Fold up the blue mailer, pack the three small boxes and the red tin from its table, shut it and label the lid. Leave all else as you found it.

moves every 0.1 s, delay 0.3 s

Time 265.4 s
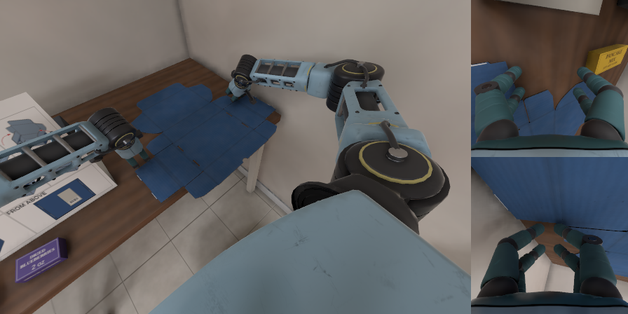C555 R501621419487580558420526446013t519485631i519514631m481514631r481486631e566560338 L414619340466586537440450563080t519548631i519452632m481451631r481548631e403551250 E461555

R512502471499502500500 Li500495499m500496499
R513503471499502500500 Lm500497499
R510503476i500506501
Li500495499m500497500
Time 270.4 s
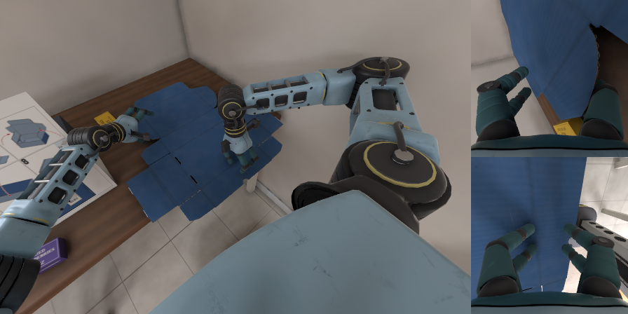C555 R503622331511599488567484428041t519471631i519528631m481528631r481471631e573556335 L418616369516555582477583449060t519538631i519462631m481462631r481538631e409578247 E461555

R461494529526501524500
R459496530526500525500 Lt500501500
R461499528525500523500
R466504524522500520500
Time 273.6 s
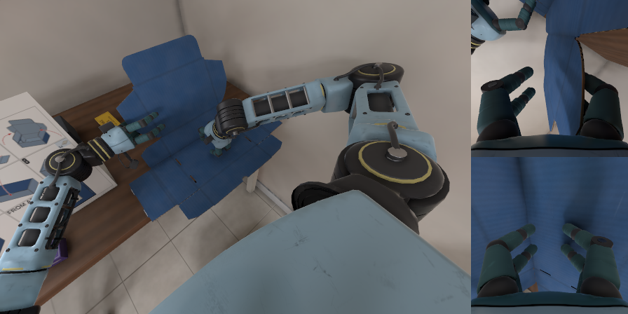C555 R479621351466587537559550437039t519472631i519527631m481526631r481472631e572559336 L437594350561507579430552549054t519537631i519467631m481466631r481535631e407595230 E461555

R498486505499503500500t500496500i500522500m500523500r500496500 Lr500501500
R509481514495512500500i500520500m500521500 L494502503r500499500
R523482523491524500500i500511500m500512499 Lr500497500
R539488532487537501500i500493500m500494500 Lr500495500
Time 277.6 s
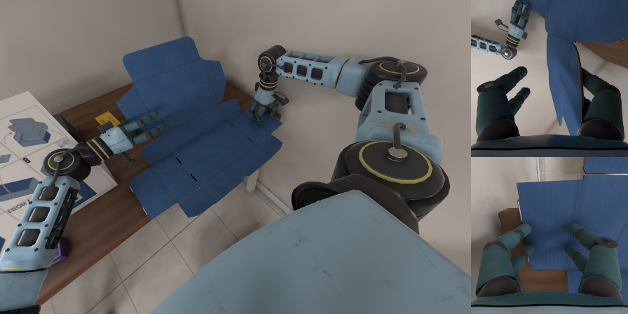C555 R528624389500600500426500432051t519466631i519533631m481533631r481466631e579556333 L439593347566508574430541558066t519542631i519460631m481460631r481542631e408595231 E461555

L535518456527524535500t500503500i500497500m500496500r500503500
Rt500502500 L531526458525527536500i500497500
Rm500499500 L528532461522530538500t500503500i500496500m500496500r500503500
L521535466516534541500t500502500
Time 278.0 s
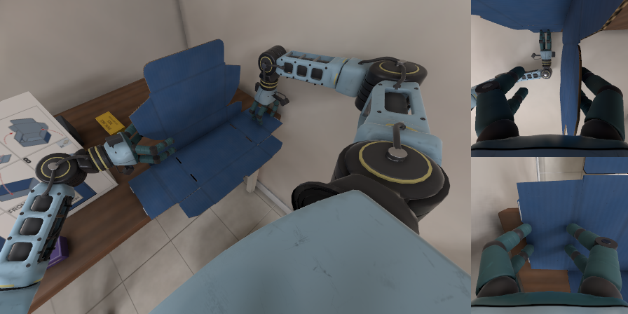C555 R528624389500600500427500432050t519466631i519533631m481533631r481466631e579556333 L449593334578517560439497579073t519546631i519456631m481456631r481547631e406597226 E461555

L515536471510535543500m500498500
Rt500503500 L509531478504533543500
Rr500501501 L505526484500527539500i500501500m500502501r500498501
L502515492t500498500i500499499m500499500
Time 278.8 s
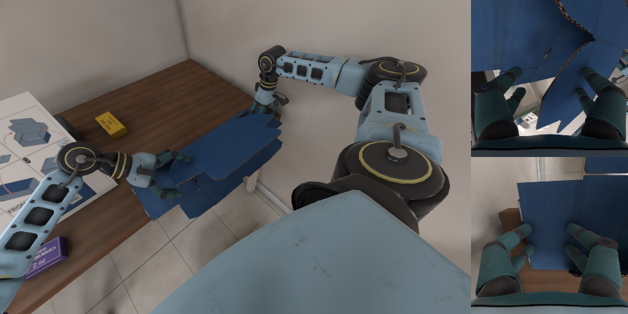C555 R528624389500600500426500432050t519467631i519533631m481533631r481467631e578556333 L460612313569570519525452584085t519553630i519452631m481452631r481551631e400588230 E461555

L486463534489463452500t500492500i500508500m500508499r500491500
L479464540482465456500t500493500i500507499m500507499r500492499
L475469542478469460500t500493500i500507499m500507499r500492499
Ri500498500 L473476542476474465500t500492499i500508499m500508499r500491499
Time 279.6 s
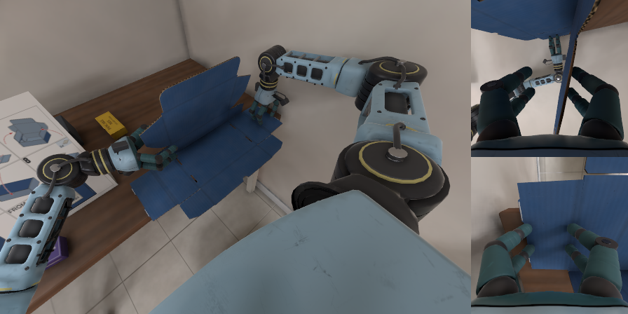C555 R528624389500600500426500432050t519467631i519533631m481533631r481467631e579556334 L453595329581522554449483584054t519537631i519467631m481468631r481535631e405596225 E461555

L469491510483487489500t500507501i500490501m500490501r500509501
Rt500502500 L465486493483491500500t500512501i500483501m500482501r500516501e476480487
L463482478482495510500t500503501i500492501m500492501r500506501e467470482
Rr500499500 L466481470479498514500t500510500i500486500m500486500r500513500
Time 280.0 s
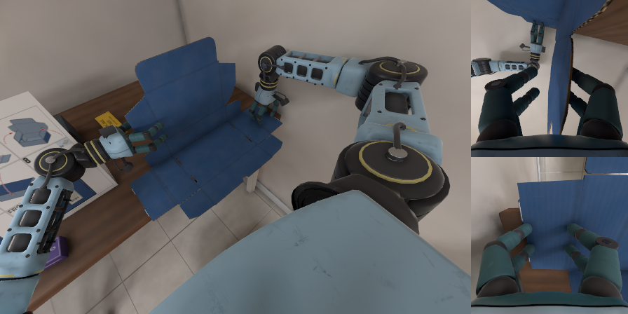C555 R528624389500600500426500432050t519467631i519533631m481534631r481467631e579556333 L443591340574513566433522571040t519531630i519474630m481475630r481527630e406595229 E461555

L472485468476499515500t500509500i500489500m500489500r500511500
L492496473467499510500t500510500
L513509479459497505500t500504500
L531520488452494504500m500497500
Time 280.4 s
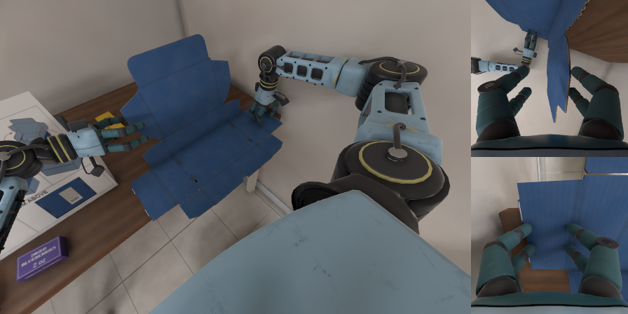C555 R528624389500600500426500432050t519467631i519533631m481533631r481467631e579556333 L432587335568529567427529562061t519539632i519462631m481462631r481538631e397587224 E461555

Ri500498501 L540527495450490507500
L543532503452486513500m500499500
Rt500503500 L543535510455482519500
Rm500498501 L541536515460478524500
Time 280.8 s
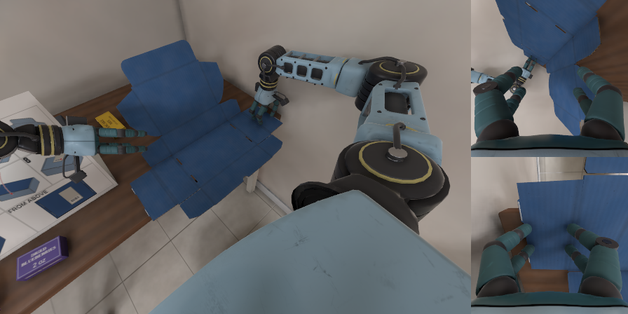C555 R528624389500600500426500432050t519467631i519533631m481533631r481467631e579556334 L433588326563559550423545545079t519548632i519453631m481453631r481548631e391575226 E461555

L538537518465474527500
Rr500500501 L533539519472470530500
L529541519478468532500
L522541515485472528500
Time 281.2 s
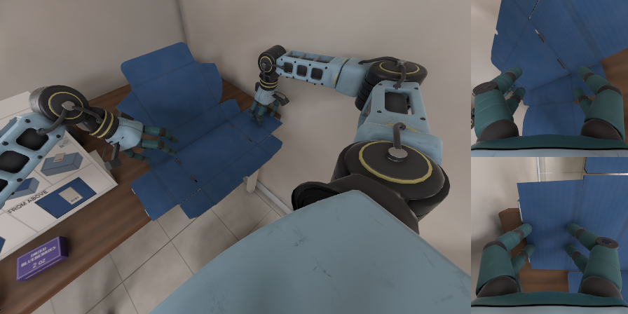C555 R528624389500600500426500432050t519467631i519533631m481533631r481467631e579556333 L446600327545587521411545505079t519548632i519452631m481452631r481548631e399565245 E461555

L516537511491478521500
L509527506497486513500
hold
hold
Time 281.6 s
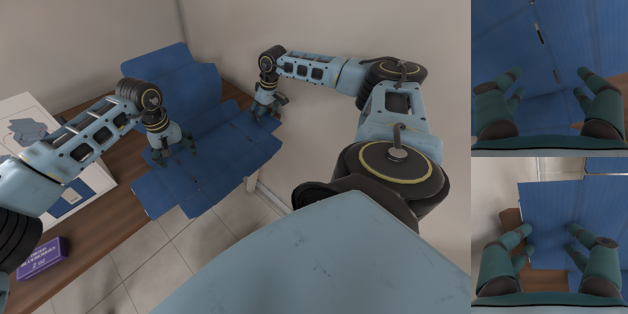C555 R528624389500600500426500432050t519467631i519534631m481534631r481467631e578556333 L455615332506600501407506463079t519548632i519452631m481452631r481548631e419559262 E461555

Rm500497500 L501502501500500500500
Ri500497500
hold
hold
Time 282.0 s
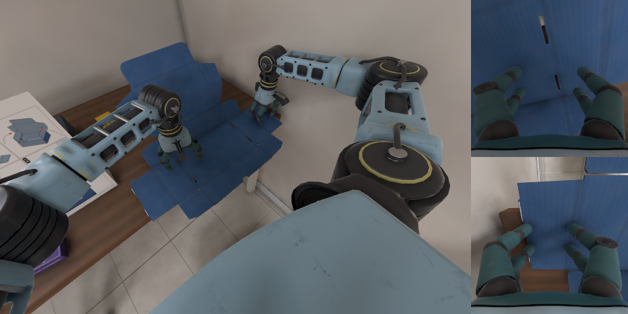C555 R528624389500600500426500432050t519467631i519533631m481534631r481467631e579556333 L456620333498600500411498455079t519548632i519452631m481452631r481548631e426560265 E461555

Rr500499500
hold
L500502502
Rm500497500
Ri500497501r500499501
L501501501
Ri500496501
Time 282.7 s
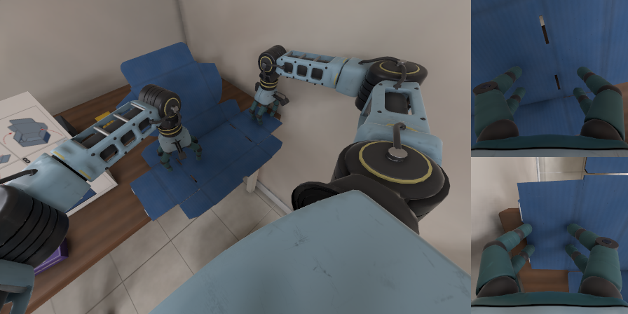C555 R528624389500600500426500432050t519467631i519533631m481533631r481467631e578556333 L456620333498600499411498455079t519548632i519452631m481452631r481548631e426560265 E461555

hold
Rm500496501
R501508499 L499494500500500498500t500496500i500505500m500505500r500496500
R501497499 L496481499501501494500
R500489500499494499500t500490501i500509501m500509501r500487501e501493500 L487469497504504486500i500505500m500505500r500496500
R498484499498481498500t500483501i500516500m500516500r500480500 L475462492509508473500t500496500i500504500m500505500r500496500
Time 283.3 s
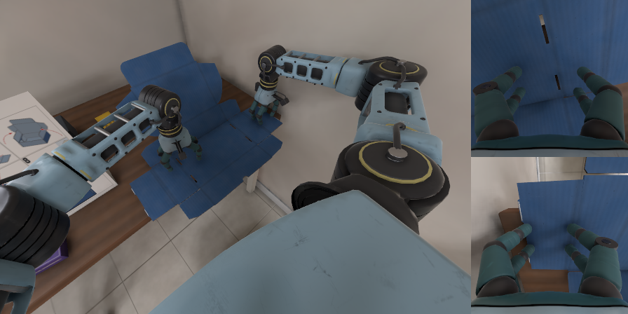C555 R528624389500600500426500432050t519467631i519533631m481533631r481467631e578556333 L456620334498600499411498455079t519548632i519452631m481452631r481548631e426561265 E461555

R494481497497468499500t500485500i500516499m500516499r500483499 L463460487517511464500t500496500r500496500
R490483494496457499500m500510499r500493499 L453463484526512459500i500506500m500506500r500495500
R487487494494452500500t500498499i500504499m500504499r500500499 L449468486533510461500i500501500m500501500r500498500
R486490494493449502500 L449472490539507465500t500496500i500507500m500507500r500494500
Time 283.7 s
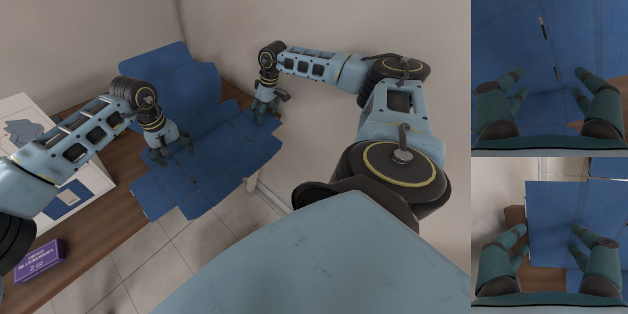C556 R527621387501600498434499425070t519456632i519542632m481542632r481454632e578554331 L452611331517598504410517460069t519543631i519458631m481458631r481543631e417559259 E461555

R484491494492449504500 L451476495544503471500t500500499i500499500m500499500r500500499
R482492493492449506500r500501500 L453480499548498477500t500501500m500498500r500501500e486548436
R481494492492449508500 L457485504550491484500t500502500e499550444
R482495493492450510500 L462492512551485490500i500498500
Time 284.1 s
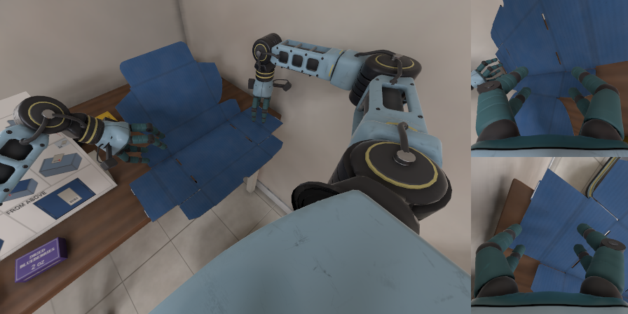C555 R524617386503600492482493402080t519452631i519548631m481548631r481451631e575554334 L438600329557575532424564485060t519539631i519462631m481463631r481539631e397569239 E461555

R484497494492450511500 L470500521548479495500
R486500496492450512500 L481509529543476498500
R490503499492450513500 L490513529533477500500
R493505502493451514500 L495511520520483500500
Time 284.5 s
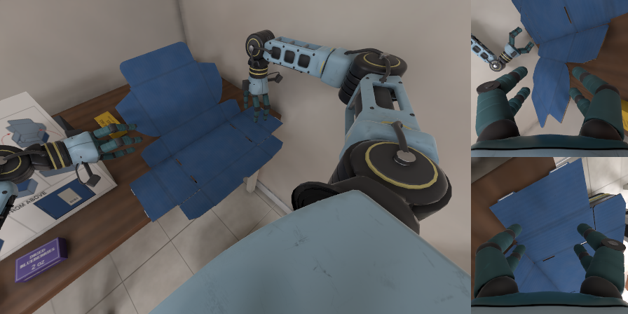C555 R518615384501599483539484409080t519452631i519548631m481549631r481452631e570554337 L426594332563536569437575519064t519541631i519460631m481460631r481541631e394584220 E461555

R496506504493451515500
R499506506493451515500
R501509506494456514500 L500501499
R502514505496467510500
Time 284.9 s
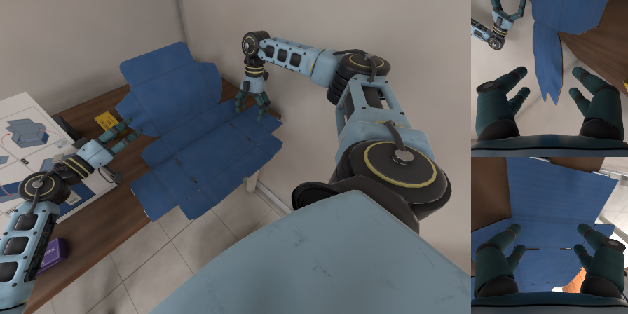C556 R514616384498596474583487446080t519452631i519548631m481549631r481452631e565556338 L421597341546508588432567530065t519541631i519460631m481460631r481541631e404598216 E461555

R502518503498480507500 L501500499500500500500
R501521501499490503500
R501519499
hold
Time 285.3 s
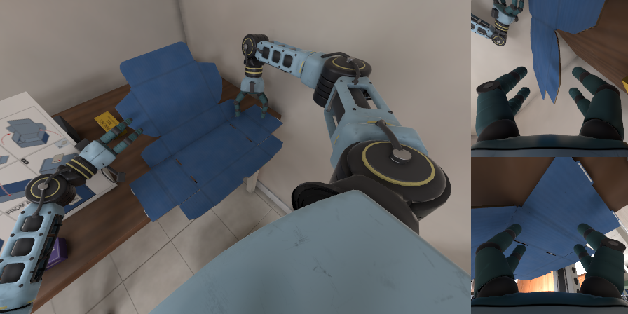C555 R515619386498594466599498489080t519452631i519548631m481549631r481452631e558558340 L421597341544507589431566529065t519541631i519460631m481460631r481541631e405600216 E461555

Ri500499500
hold
Ri500498501
hold
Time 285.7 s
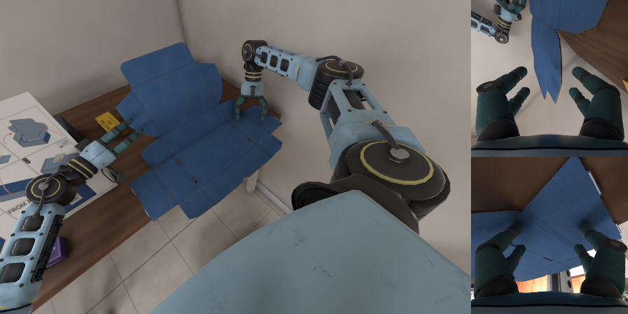C555 R515623388498594467600500494081t519452631i519549630m481549631r481452631e555560342 L421597342544507589431566529065t519541631i519460631m481460631r481541631e405600217 E461555

L501500502
Rt500499501i500497502 L507499509500501500500
L514498518500503500500t500497500i500502500m500502500r500497500
Rt500498501 L521497525500505501500t500496500i500506500m500506500r500494500
Ri500496501 L524497528500506501500t500498500i500502500m500502500r500498500
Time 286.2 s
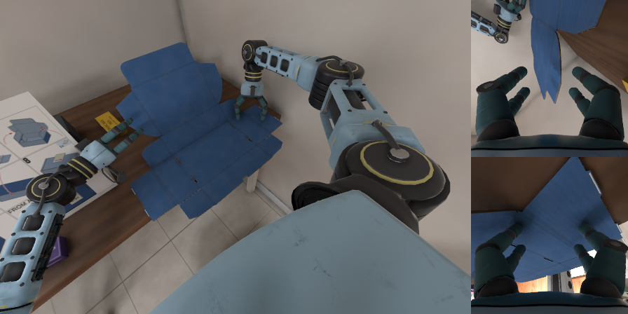C555 R515623388498594467600500494081t518453631i519550630m481549631r481452631e556560342 L421597342544507589431566529065t519541631i519460631m481460631r481541631e405600218 E461555

Ri500496501 L525496524502509504500t500496499i500507499m500507499r500493499
Ri500496501 L527495517505512508500t500502500i500497500m500498500r500502500
Rt501498500i500496501 L529492499511518518500i500497500m500497500r500503500
L533489480518524528500t500504500i500495500m500495500r500505500
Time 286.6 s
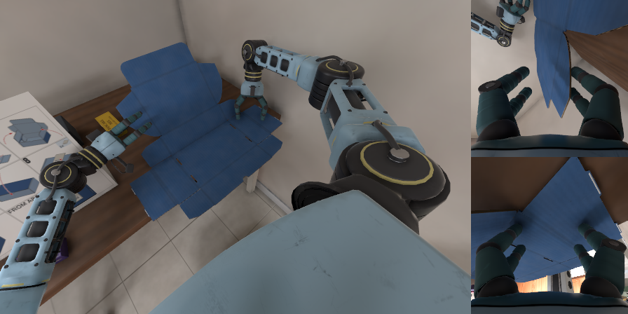C555 R515623388498594467600500494081t518453631i519549631m481549631r481452631e556560342 L428596350549506587433566534058t519538631i519463631m481463631r481537631e408599225 E461555

Ri500495501 L535490465523526535500i500496500m500496500r500504500
L537493458526526538500t500504500i500495500m500495500r500505500
L537501456527525538500t500504500m500495500r500505500
L537508456527525537500t500504500i500495500m500495500r500506500
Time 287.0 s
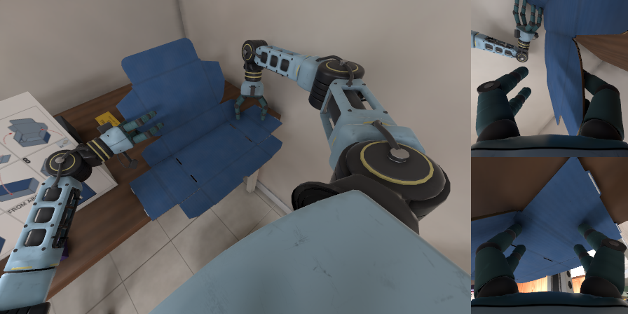C555 R515623388498594467600500494081t518452631i519549631m481549631r481452631e555560342 L436594350562507578430550551062t519539631i519461631m481462631r481539631e410597231 E461555

L534517456527525536500t500504500i500495500m500495500r500506500
Rt501498501 L532524457526527535500t500505500i500495500m500495500r500506500
Ri500494502 L528530459524530537500t500504500i500496500r500505500
L524534462520532540500t500503500i500497500m500497500
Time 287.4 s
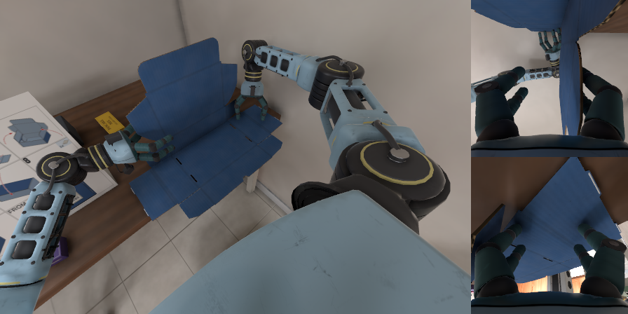C555 R515623388498594467600500494081t519452631i519549631m481549631r481452631e555560342 L449594334578517560440495580073t519545631i519456631m481456631r481547631e407597226 E461555

L517536468513534543500e490483513
R500511499t501498500 L511534474505535544500r500499500e491476525
Rt500498500i500496501m500499500 L505527482500529539500i500502500m500501500r500499500
Rt500503500i500493500m500493500r500506500 L502519490498520530500t500494501i500508501m500508501r500493501
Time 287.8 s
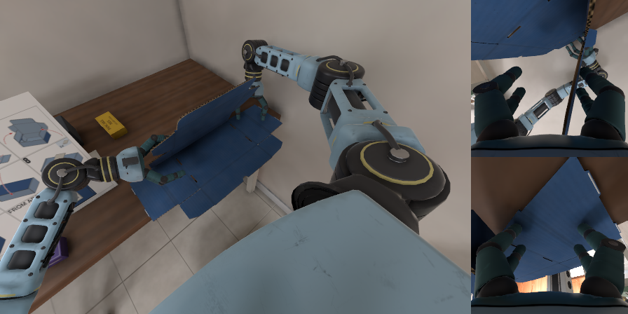C555 R515623388498594467600500495081t519452632i519548631m481549631r481453631e556560342 L458603320583539541478454586084t519552631i519452631m481452631r481553631e404597223 E461555

Rt500506500i500489500m500488500r500511500 L500506498498506510500t500492501i500511500m500510500r500490501
Ri500490500m500491500r500508500 L499495505499494490500
Rt500504500i500491501m500497500r500502500 L497483514498480470500t500492501i500505500m500505500r500494501
Rt500503500i500493501m500503500r500497500 L493473522496470458500t500490500i500505500m500506500r500493500
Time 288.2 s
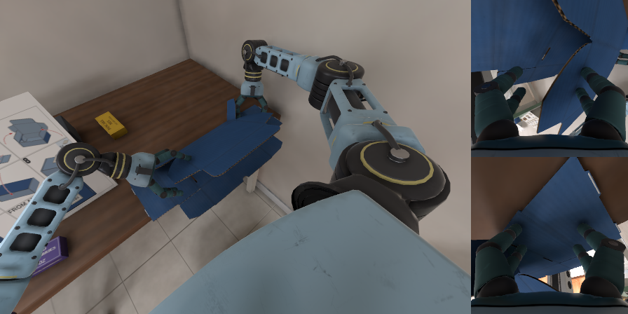C555 R515623388498594467600500494081t518452631i519549631m481545631r481456631e555560342 L460612313570569520524452585081t519553631i519455631m481455632r481551631e402590230 E461555

Ri500494501m500504500r500495500 L487466531490465454500t500491500i500505500m500506500r500493500
Rt501501501i500495501m500505500r500495500 L481463537484464455500t500492499i500506499m500506499r500492499
Ri500495501r500496500 L476467541479467459500t500499500i500495500m500495500r500500499
Ri500496501m500503500r500497500 L473472542476472464500t500499500i500495500m500496500r500500499
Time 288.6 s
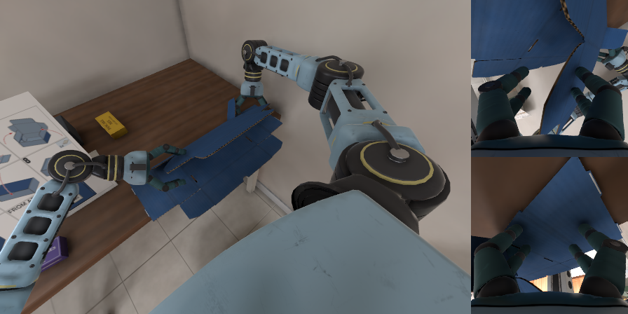C555 R515623388498594467600500494081t518453630i519550630m481541631r481460631e555560342 L459606318582547534491452587064t519544631i519463631m481462631r481543632e403594226 E461555

Rt500500501r500497500 L472480540476477468500
Rm500502500 L472487538478480471500
L474493535480482472500t500499500m500499500
Ri500497501 L474495531482483474500t500503500i500496500m500496500r500504500
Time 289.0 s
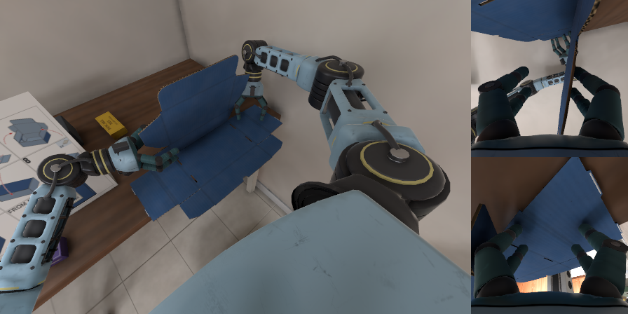C555 R514623388498594467600501494081t518453631i519550630m481545631r481456631e555560342 L452595330581521555446486583062t519540631i519462631m481462631r481540631e406598225 E461555

L470492514483486486500
Rm500501500 L465486493483490499500
L460480476482495511500m500498500
Rr500499500 L460478467481498516500t500505500i500495500m500495500r500504500e462464479
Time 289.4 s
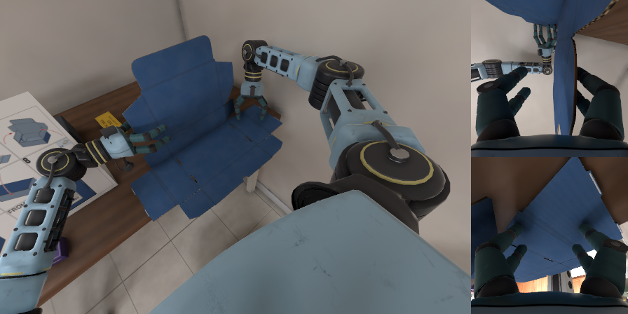C555 R514623388497594467600501494081t518453631i519550630m481546631r481454631e556560342 L443592341574511566433522571065t519541631i519459631m481460631r481541631e408597229 E461555

L470486468475499514500t500505500i500494500m500494500r500505500
L482495471467498509500i500495500
L497506477459495504500t500502500
L509513480453493502500
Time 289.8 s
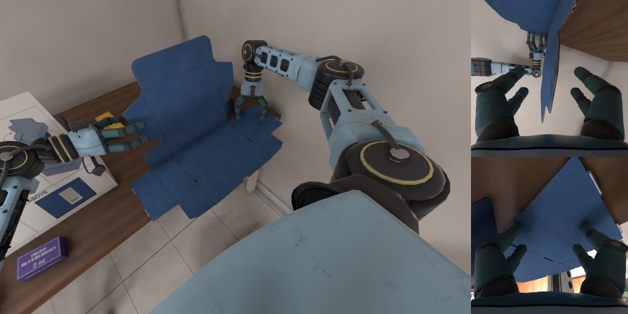C555 R515623388497594467600501494081t518453631i519550630m481546631r481454631e556560342 L431586334568532566426528561073t519545631i519456631m481456631r481544631e398589225 E461555

L520518484450490504500
L528521488450487508500
L536524495452484514500
L541527503455481520500
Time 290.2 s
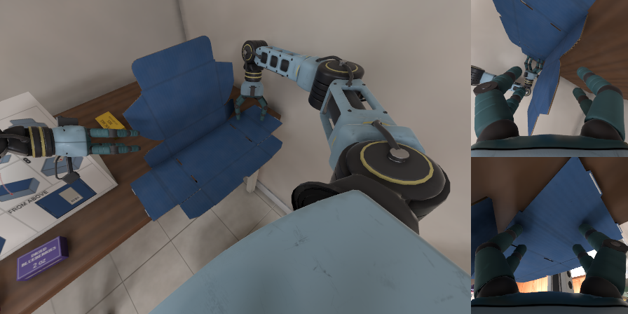C555 R515623388497594467600501494081t518453631i519550630m481546631r481453631e556560342 L429589325562561549422548540079t519548631i519452631m481452631r481547631e392578225 E461555

L545533513461477526500
L547538521468474530500
L544543527477473532500
L539546529485474531500
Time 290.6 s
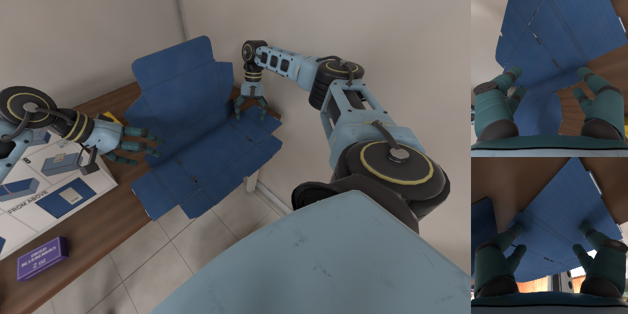C555 R515623388497594467600501494081t518453631i519550630m481546631r481453631e556560342 L439596323548585522413549504080t519548631i519452631m481452631r481548631e396568239 E461555

L529545525492480525500
L519540518497486517500
L510527511500492510500
L505516506
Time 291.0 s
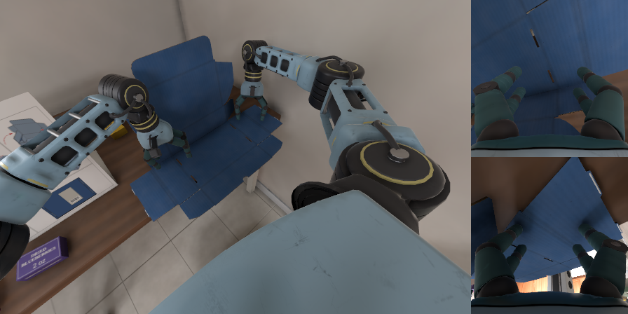C555 R514623388497594467600501494081t518453631i519550630m481546631r481453631e555560342 L453612330510600500407509463080t519548631i519452631m481452631r481548631e414561259 E461555

hold
L501503501
hold
hold
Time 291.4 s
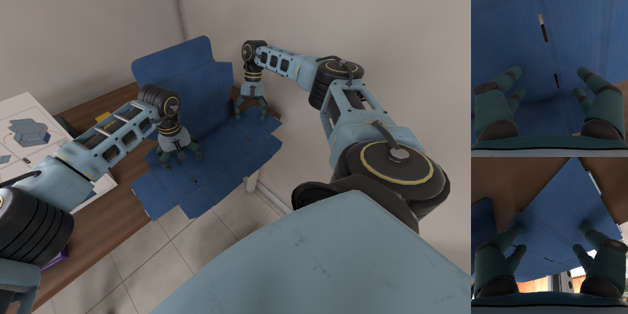C555 R514623388497594467600501494081t518453631i519550630m481546631r481453631e555560342 L456620334498600498411498455080t519548631i519452631m481452631r481548631e427562265 E461555

L501507501
L502513501
L502518501
R502509498 L501518501
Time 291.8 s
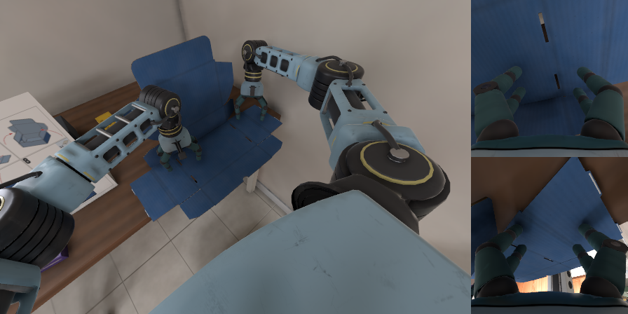C555 R514623388497594467600501494081t518453631i519550630m481546631r481453631e555560342 L456621334498600499411498454080t519548631i519452631m481452631r481548631e427562265 E461555

R504503495 L500514501
R506495492t501506500i500489501m500492500r500509500
R506488487499502498500t500517499i500475499m500477498r500525497
R503481481501506497500t500528496i500460493m500461492r500540491
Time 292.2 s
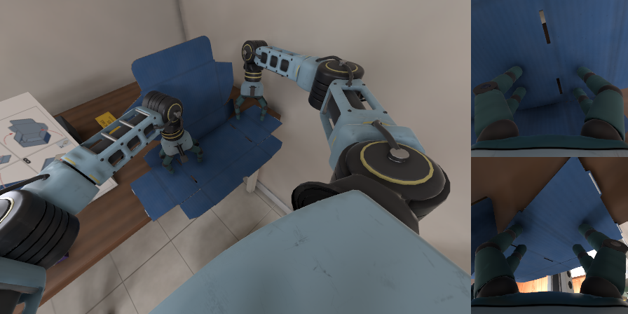C555 R514623388498594467600501494081t518453631i519549630m481546631r481453631e555560342 L456625334499600500411499455079t519548631i519452631m481452631r481548631e427564265 E461555

R493479470505514493500t500534491i500452482m500453482r500547481
R484483460509522490500t500501501i500503501m500504501r500495501 Lm500498501
R484489466508520491500r500480506 Li500498501
R490495479 Lm500497501r500500501
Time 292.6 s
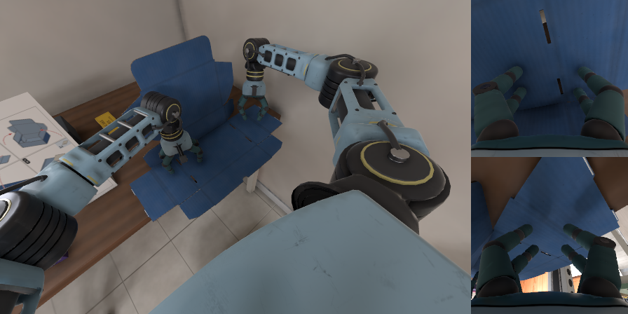C555 R516619383499595468600498491030t518474629i519520628m481520628r481482628e560559340 L456625334500600500411500455079t519549631i519453631m481453631r481548631e426564264 E461555

hold
Rm500504501
Lt499499501i500497501m500496501
Lt499498500
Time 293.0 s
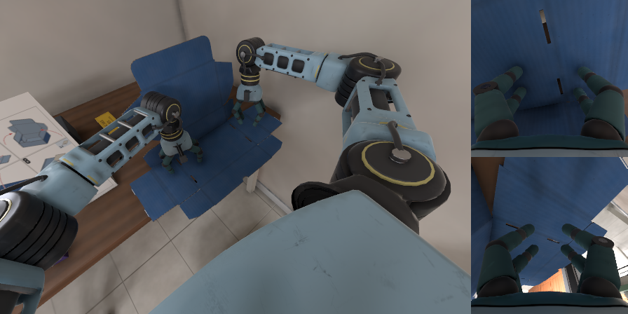C555 R512616373502597476596491472041t519470631i519528631m481528631r481472630e569556338 L456625334500600500411500455079t519549631i519453631m481453631r481548631e427564264 E461555

L500501500500500500500
L500501501
Li500497500m500495500
L500501499i500498500r500499500
Lt500501500m500498499
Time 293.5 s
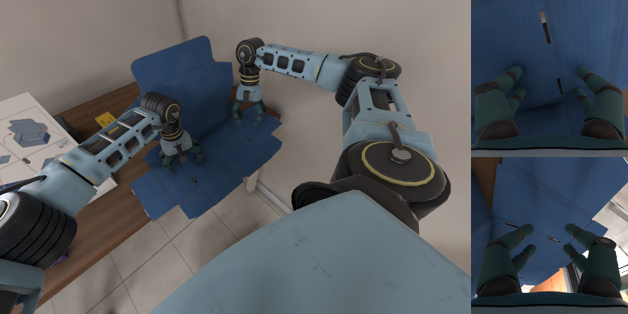C555 R512616373502597476595491471045t519470631i519530631m481530631r481470631e569556338 L456624334500600500411500455079t518548631i519453632m481453632r481548631e426564264 E461555

R497499493502503499500 L500502497i500499499
R489500476508513498500 L500507496499499501500t501501500m500501499r500498500
R480500458513524496500 L500511495499499502500m500502500
R474499444517531497500 Lm500503500
